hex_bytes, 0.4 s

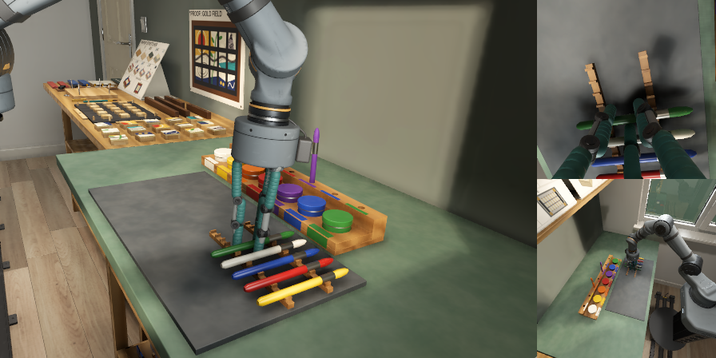R -11 329 608, -9 99 -5, 44 8 89, 30. Base. Camera 1158, 2 34 94, 100 -5 0

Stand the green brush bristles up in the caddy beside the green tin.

800800800800800800FFE800800800
